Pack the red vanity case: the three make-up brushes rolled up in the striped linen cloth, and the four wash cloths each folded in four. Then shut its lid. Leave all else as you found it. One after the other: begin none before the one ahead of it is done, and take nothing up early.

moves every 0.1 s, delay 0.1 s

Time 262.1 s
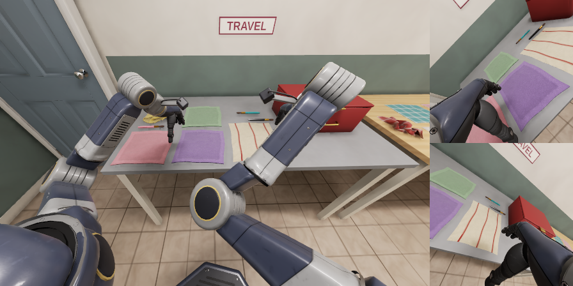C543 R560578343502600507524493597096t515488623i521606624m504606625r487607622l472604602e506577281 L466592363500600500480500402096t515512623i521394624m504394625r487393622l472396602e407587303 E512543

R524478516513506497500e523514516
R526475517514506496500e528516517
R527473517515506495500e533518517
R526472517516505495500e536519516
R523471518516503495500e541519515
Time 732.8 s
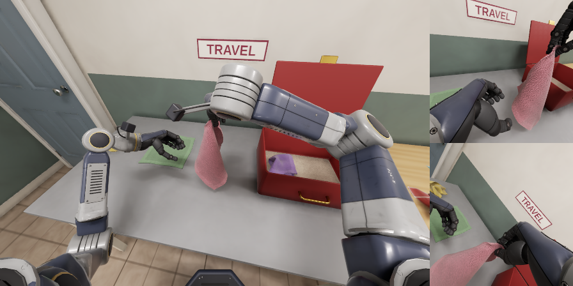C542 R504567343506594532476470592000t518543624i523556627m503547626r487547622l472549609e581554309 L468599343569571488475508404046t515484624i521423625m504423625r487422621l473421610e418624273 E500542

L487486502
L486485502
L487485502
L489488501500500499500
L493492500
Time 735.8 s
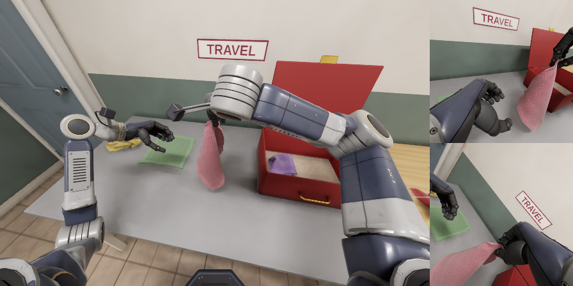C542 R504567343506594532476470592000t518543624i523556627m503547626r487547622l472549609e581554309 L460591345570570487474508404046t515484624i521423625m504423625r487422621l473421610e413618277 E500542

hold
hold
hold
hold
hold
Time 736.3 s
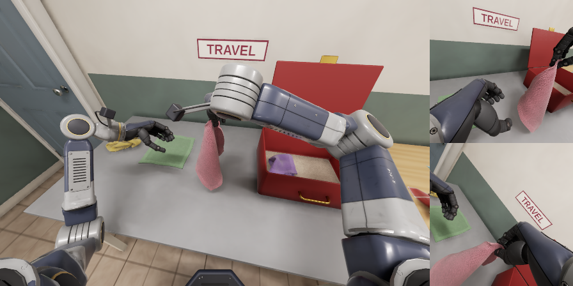C542 R504567343506594532476470592000t518543624i523556627m503547626r487547622l472549609e581554309 L460591345570570487474508404046t515484624i521423625m504423625r487422621l473421610e413618277 E500542

hold
hold
hold
hold
hold
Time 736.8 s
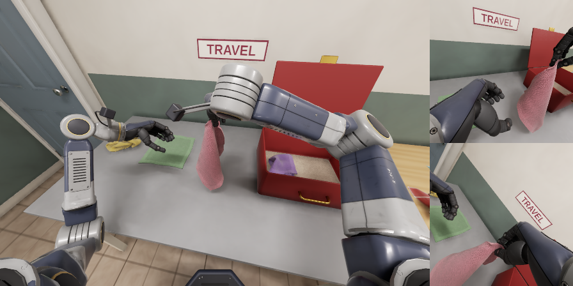C542 R504567343506594532476470592000t518543624i523556627m503547626r487547622l472549609e581554309 L460591345570570487474508404046t515484624i521423625m504423625r487422621l473421610e413618277 E500542

hold
hold
hold
hold
hold
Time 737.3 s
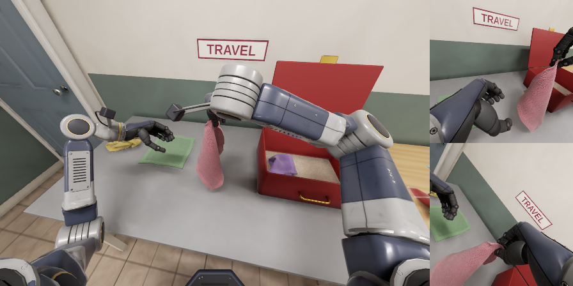C542 R504567343506594532476470592000t518543624i523556627m503547626r487547622l472549609e581554309 L460591345570570487474508404046t515484624i521423625m504423625r487422621l473421610e413618277 E500542

hold
hold
hold
hold
R501499499501497500500
R501499499502494499500
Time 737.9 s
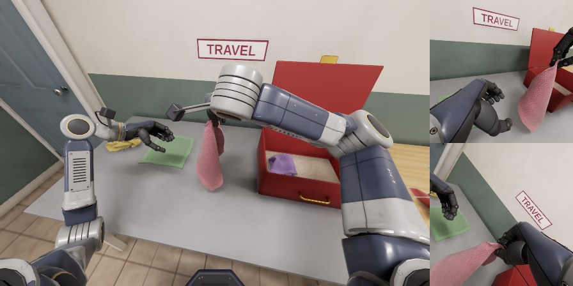C542 R504567343506594533475470592000t518543624i523556627m503547626r487547622l472549609e582555308 L460591345570570487474508404046t515484624i521423625m504423625r487422621l473421610e413618277 E500542

R501499499502491498500
R501499499502489498500
R501500499502488498500
R501500499502488498500
R501499499502488498500
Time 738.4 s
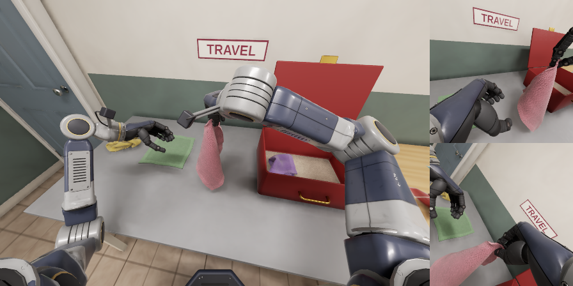C542 R504567343503593537457468584000t518543624i522556627m503547626r487547622l472549609e587559307 L460591345570570487474508404046t515484624i521423625m504423625r487422621l473421610e413618277 E500542

R501499499502488498500
R501499499502487498500e512507494
R501499500502487498500
R501499500502488498500
R500500499502488498500
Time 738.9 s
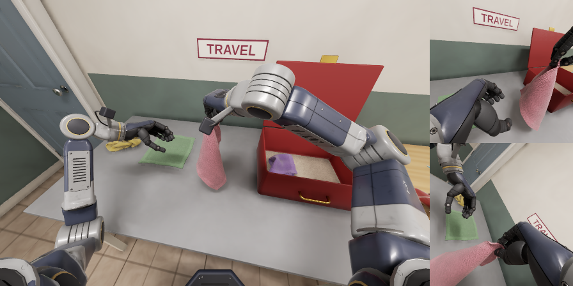C542 R504566344497591540437467570000t518544624i522556627m503547626r487547622l472549609e593563304 L460591345570570487474508404046t515484624i521423625m504423625r487422621l473421610e413618277 E500542

R500500499502488498500
R501499499502488498500
R501499499502488498500
R501499500502488497500
R501499500502487497500
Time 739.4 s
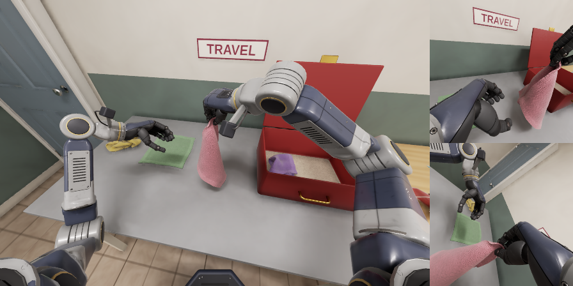C542 R504566344492590543421468552000t518544624i522556627m503547626r487547622l472549609e596568302 L460591345570570487474508404046t515484624i521423625m504423625r487422621l473421610e413618277 E500542

R501499499502487498500e506506496
R501500499502488498500
R501500500502488498500
R501499500502488498500
R501499500502488498500
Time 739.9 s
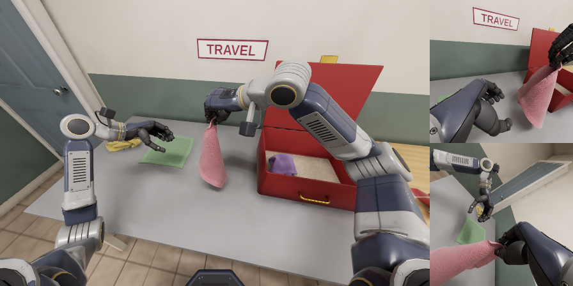C542 R504566345486589543410470531000t518544624i522556627m503547626r487547622l472549609e598571301 L460591345570570487474508404046t515484624i521423625m504423625r487422621l473421610e413618277 E500542

R500499499502488497500
R500499499502488497500
R500499499502491498500
R501500499501494499500
hold
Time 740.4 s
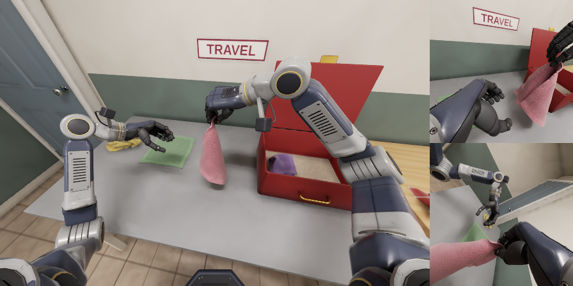C542 R504566345481588543404474511000t518544624i522556627m503546626r487547622l472549609e597574301 L460591345570570487474508404046t515484624i521423625m504423625r487422621l473421610e413618277 E500542

R500499499500499500500
R500499499
hold
hold
hold
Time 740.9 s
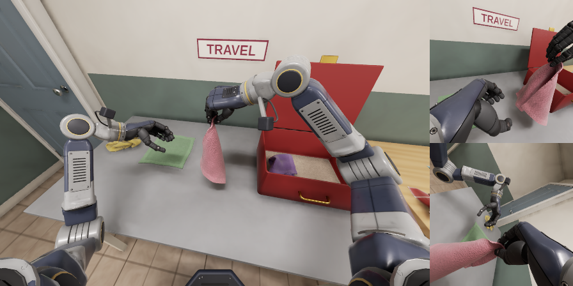C542 R504566345480588543404474509000t518544624i522556627m503546626r487547622l472549609e597574301 L460591345570570487474508404046t515484624i521423625m504423625r487422621l473421610e413618277 E500542

hold
hold
hold
hold
hold
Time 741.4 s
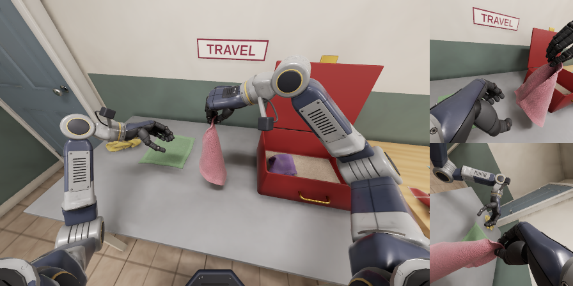C542 R504566345480588543404474509000t518544624i522556627m503546626r487547622l472549609e597574301 L460591345570570487474508404046t515484624i521423625m504423625r487422621l473421610e413618277 E500542

hold
hold
hold
hold
hold
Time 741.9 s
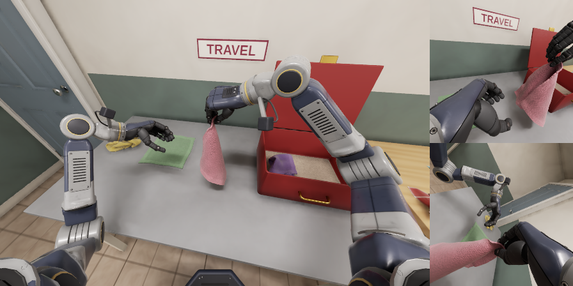C542 R504566345480588543404474509000t518544624i522556627m503546626r487547622l472549609e597574301 L460591345570570487474508404046t515484624i521423625m504423625r487422621l473421610e413618277 E500542

hold
hold
hold
hold
hold
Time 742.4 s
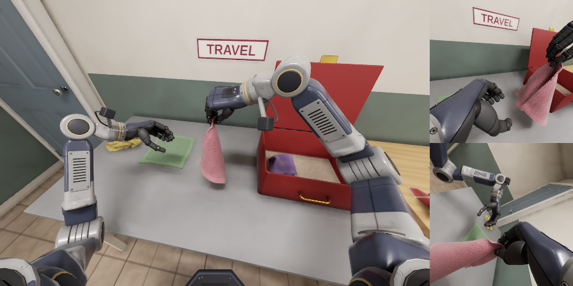C542 R504566345480588543404474509000t518544624i522556627m503546626r487547622l472549609e597574301 L460591345570570487474508404046t515484624i521423625m504423625r487422621l473421610e413618277 E500542

hold
hold
hold
hold
hold
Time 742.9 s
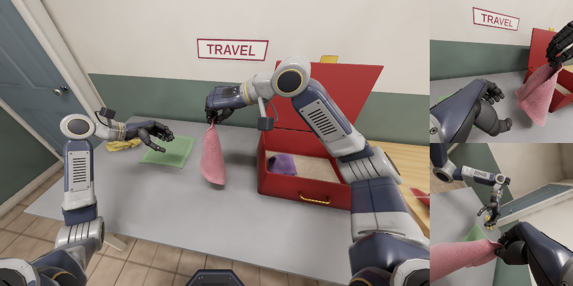C542 R504566345480588543404474509000t518544624i522556627m503546626r487547622l472549609e597574301 L460591345570570487474508404046t515484624i521423625m504423625r487422621l473421610e413618277 E500542

hold
hold
hold
R501499499500499500500
R501499498500497500500 L502500499500501500500
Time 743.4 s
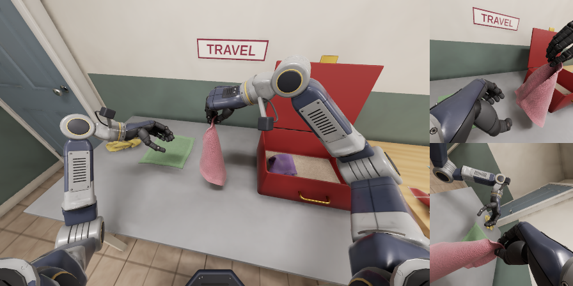C542 R504566345480588543404474509000t518544624i522556627m503546626r487547622l472549609e597574301 L460591345570570487474508404046t515484624i521423625m504423625r487422621l473421610e413618277 E500542

R501499498500494500500 L504501498499501500500
R501500498500491500500 L506501498
R502500498500488500500 L506501498499500499500
R502499498500487500500 L507501498498500498500
R502499497500488500500e496501502 L507501499
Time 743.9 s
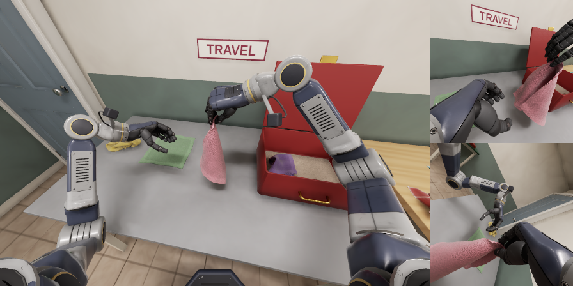C542 R504566344473588538404474491000t518544624i522556627m503546626r487547622l472549609e594577302 L463592344571569485473506404046t515484624i521423625m504423625r487422621l473421610e414618277 E500542

R501499497500488500500 L507502499499501499500
R502499498500488500500 L507502498499501499500
R502499498500487500500 L507501498498501499500
R501499498500487500500 L507501498
R501499498500488500500 L507501498499500499500
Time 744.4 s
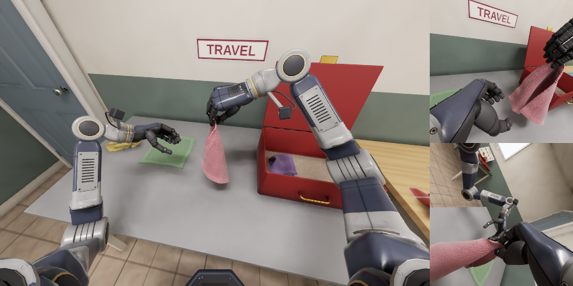C542 R504566343464588531409474468000t518544624i522556627m503546625r487547622l472549609e591577304 L466593344572567482472504404046t515484624i521423625m504423625r487422621l473421610e416619277 E500542

R501499498500488500500 L507501498499500498500
R501499498500488500500 L507501498499501498500
R501499497500488499500 L507502498498501499500
R502499498500488499500 L507502499498500499500
R501499498500487500500e490494505 L507501499499500499500
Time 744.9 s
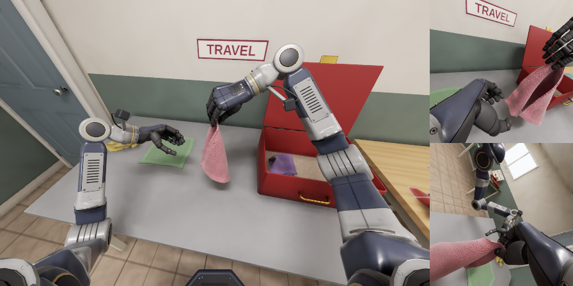C542 R505566342458588522418474448000t519544624i522556627m503546625r487547622l472549609e586576307 L470594344574565479471502404046t515484624i521423625m504423625r487422621l473421610e417620277 E500542

R501499498500487500500 L507501498499501499500
R501499498500488500500 L507501498499501499500
R502499498500488500500 L507501498498500499500
R501499498500488500500 L507501498498500499500
R501499498500491499500 L505501499
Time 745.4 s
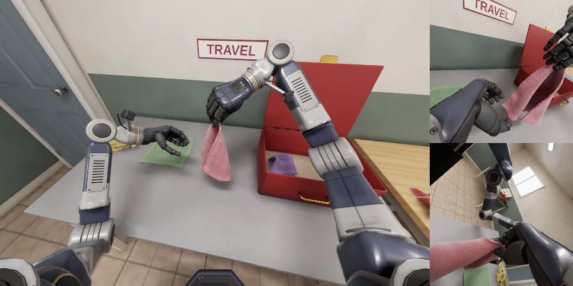C542 R505566342454588511433474430000t519544624i522556627m504545625r487547622l472549609e579573309 L474595343575562477470500405046t515484624i521423625m504423625r487422621l473421610e419621278 E500542

R501499498500494499500 L503501499500500499500
R500499498500496500500
hold
L501499499
hold
hold
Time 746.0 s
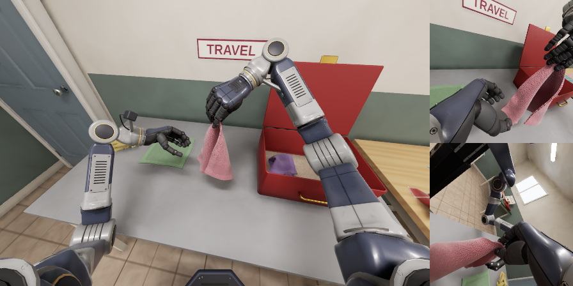C542 R505566341454588508438474426000t519544624i522556627m504545625r487547622l472549609e577571310 L475595343575562477470500405046t515484624i521423625m504423625r487422621l473421610e419621278 E500542

hold
hold
hold
hold
hold
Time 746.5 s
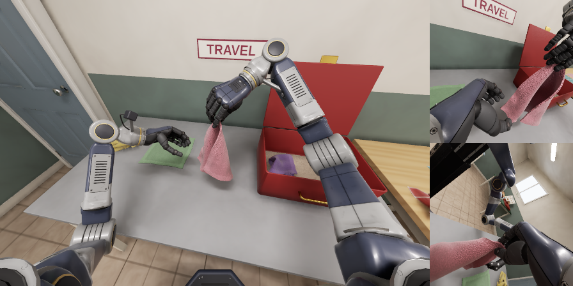C542 R505566341454588508438474426000t519544624i522556627m504545625r487547622l472549609e577571310 L475595343575562477470500405046t515484624i521423625m504423625r487422621l473421610e419621278 E500542

hold
hold
hold
hold
hold
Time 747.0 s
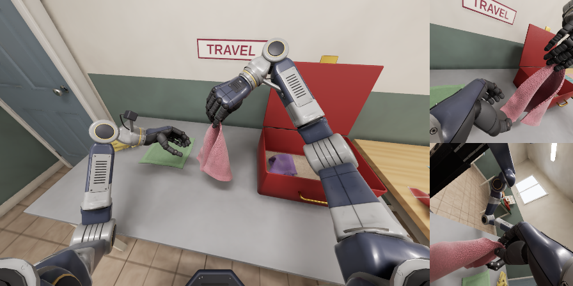C542 R505566341454588508438474426000t519544624i522556627m504545625r487547622l472549609e577571310 L475595343575562477470500405046t515484624i521423625m504423625r487422621l473421610e419621278 E500542

hold
hold
hold
hold
hold
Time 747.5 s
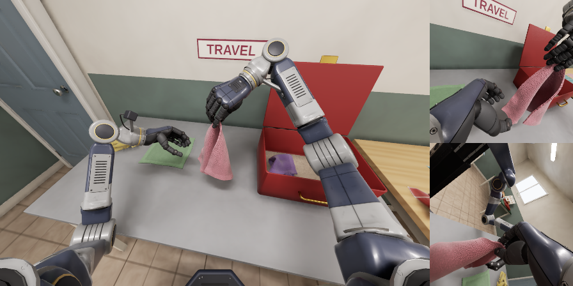C542 R505566341454588508438474426000t519544624i522556627m504545625r487547622l472549609e577571310 L475595343575562477470500405046t515484624i521423625m504423625r487422621l473421610e419621278 E500542

hold
L502501494500498499500t500498500i500501500m500502500r500502500
L503503489499496498500t500495500i500504500m500505500r500505500l500503500
L505505484499494496500
L507506482500492495500i500501500m500501500l500504500
L508507482500492495500t501487498i500506499m500503499e512518474
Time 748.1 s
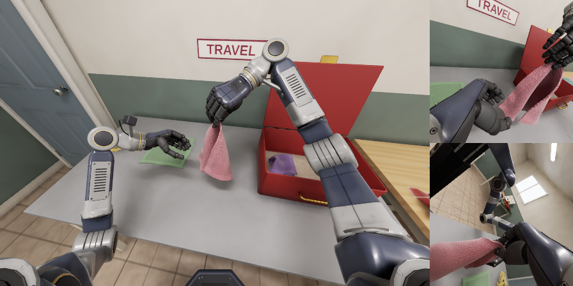C542 R505566341454588508438474426000t519544624i522556627m504545625r487547622l472549609e577571310 L477597338579558482478500403038t515480624i521427625m504427625r487427621l473423610e423628270 E500542

L509507483499492495500t500498500i500501500m500501500
L510507486499491495500t501489498i500506499m500504499
L511508488499491495500t499506501i500498501m500499500
L511508490499492495500
L512507492500493496500m500498501
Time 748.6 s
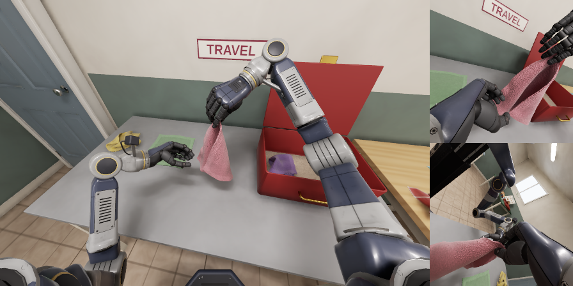C542 R505566341454588508438474426000t519544624i522556627m504545625r487547622l472549609e577571310 L482601331587550495494500400029t516474623i521430625m504429625r487427621l473425610e433637255 E500542

L513507495500496498500i500499500
L514507496t500501500
L514508497
L515508498
L516508499
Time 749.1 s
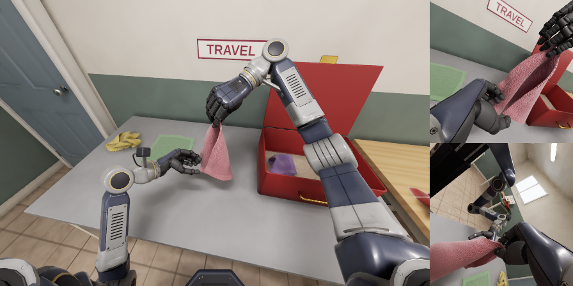C542 R505566341454588508438474426000t519544624i522556627m504545625r487547622l472549609e577571310 L490605330588547500500500400036t515479624i521428625m504427626r487427621l473425610e439639249 E500542

L516507500
L513506501
L508504501
L504502500
L501500499
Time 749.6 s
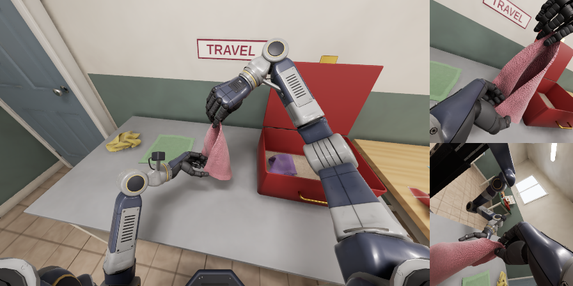C542 R505566341454588508438474426000t519544624i522556627m504545625r487547622l472549609e577571310 L496609330588547499499500400036t515479624i521428625m504427626r487427621l473425610e441639248 E500542

hold
hold
hold
hold
hold
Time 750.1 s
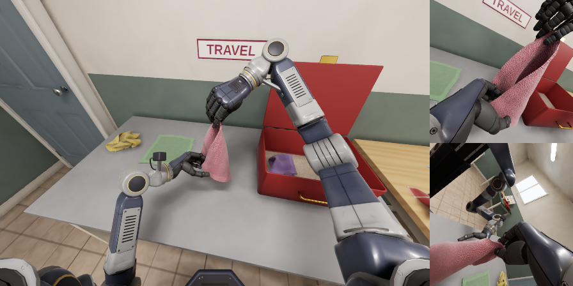C542 R505566341454588508438474426000t519544624i522556627m504545625r487547622l472549609e577571310 L496609330588547499499500400036t515479624i521428625m504427626r487427621l473425610e441639248 E500542

hold
hold
hold
hold
hold
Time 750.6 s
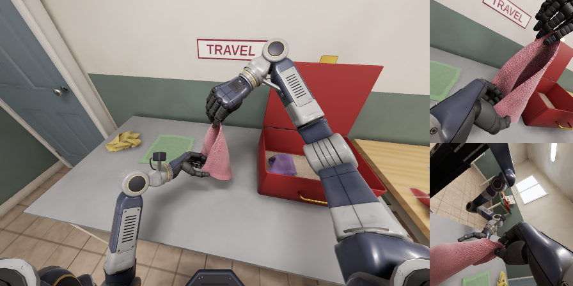C542 R505566341454588508438474426000t519544624i522556627m504545625r487547622l472549609e577571310 L496609330588547499499500400036t515479624i521428625m504427626r487427621l473425610e441639248 E500542

hold
hold
hold
hold
hold
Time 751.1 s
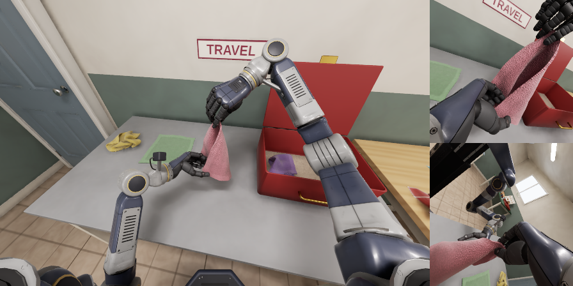C542 R505566341454588508438474426000t519544624i522556627m504545625r487547622l472549609e577571310 L496609330588547499499500400036t515479624i521428625m504427626r487427621l473425610e441639248 E500542

hold
hold
hold
hold
L499499499t500495500i500505500m500506500r500505500l500503500
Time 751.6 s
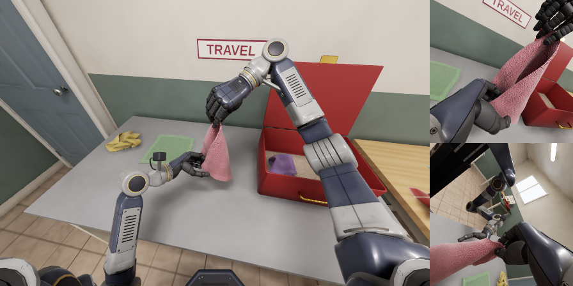C542 R505566341454588508438474426000t519544624i522556627m504545625r487547622l472549609e577571310 L496609330588547499499500400036t515479624i521428625m504427626r487427621l473425610e441639248 E500542

hold
L498498499i500505500m500506500r500505500l500503500
L498498499t500496500i500505500m500506500r500505500l500504500
Lt500497500i500505500m500506500r500505500l500504500
Lt500497500i500505500m500506500r500505500l500505500
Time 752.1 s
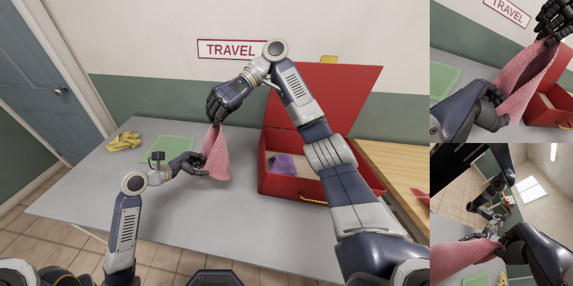C542 R505566341454588508438474426000t519544624i522556627m504545625r487547622l472549609e577571310 L496608330588547499499500400023t515473624i521434625m504436626r487434622l473429610e441639248 E500542

Lt500496500i500505500m500506500r500505500l500505500
Lt500496500i500505500m500506500r500505500l500506500
Lt500496500i500505500m500506499r500505500l500506499
Lt500496500i500505500m500506499r500505500l500506500
Lt500496500i500505500m500506500r500505500l500506500
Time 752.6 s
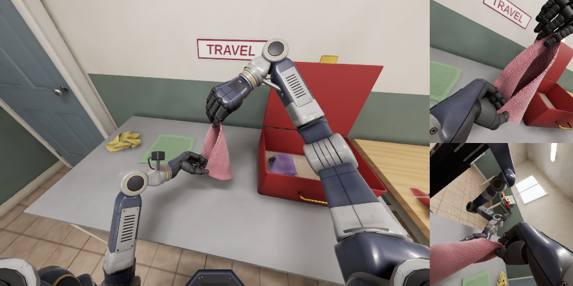C542 R505566341454588508438474426000t519544624i522556627m504545625r487547622l472549609e577571310 L496608330588547499499500400009t515468624i521442625m504445625r487442622l472438609e441639248 E500542

Lt500496500i500505500r500505500l500505500
Lt500496500i500506500m500505500r500505500l500506500
Lt500495500i500506499m500505499r500505500l500506500
Lt500494500i500507499r500505500l500506500
Lt500493499m500503499r500505500l500505500
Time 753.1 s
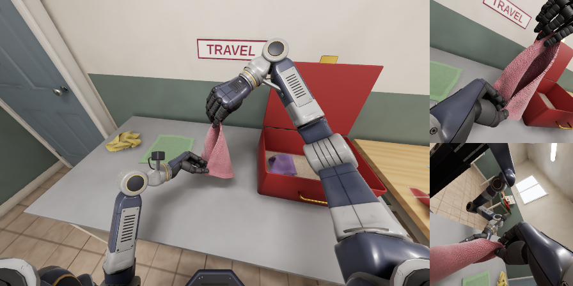C542 R505566341454588508438474426000t519544624i522556627m504545625r487547622l472549609e577571310 L496608330588547499499500400001t515465625i521448626m504450626r487449622l472447610e441639248 E500542

Lt501485495i499509497m501505498
Lt503471488i498516493m501510495
Lt505461480i497521490m501513493
hold
hold
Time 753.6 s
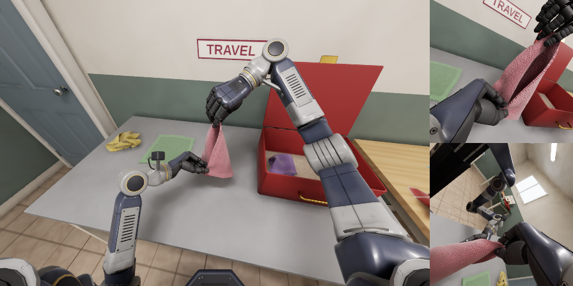C542 R505566341454588508438474426000t519544624i522556627m504545625r487547622l472549609e577571310 L496608330588547499499500400000t515463625i521450626m506451626r487453622l472451610e441639248 E500542

Lt504463481
hold
hold
hold
hold
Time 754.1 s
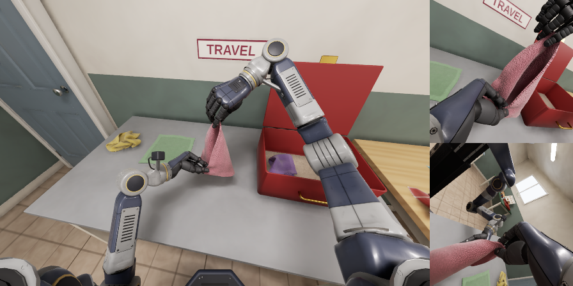C542 R505566341454588508438474426000t519544624i522556627m504545625r487547622l472549609e577571310 L496608330588547499499500400000t516463625i522450626m508451626r487453622l472451610e441639248 E500542

hold
hold
hold
hold
hold
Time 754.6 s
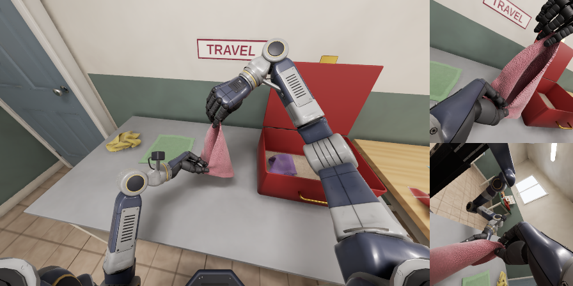C542 R505566341454588508438474426000t519544624i522556627m504545625r487547622l472549609e577571310 L496608330588547499499500400000t516463625i522450626m508451626r487453622l472451610e441639248 E500542

hold
hold
hold
hold
hold
hold
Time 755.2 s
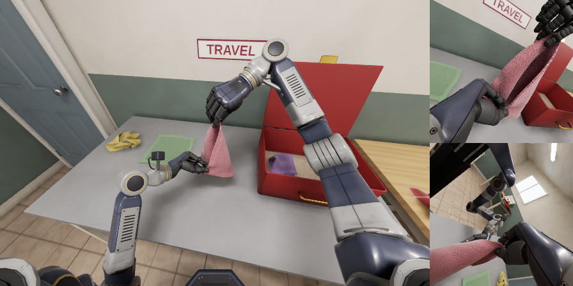C542 R505566341454588508438474426000t519544624i522556627m504545625r487547622l472549609e577571310 L496608330588547499499500400000t516463625i522450626m508451626r487453622l472451610e441639248 E500542

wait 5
R501500498500504500500 L498499500500500501500
R501500498500508500500 L496499500501501502500
R501500498499512500500e515504495 L494499501501501503500
R500500498499514499500 L493499501501501504500
R500501498499515499500 L493498501502501505500
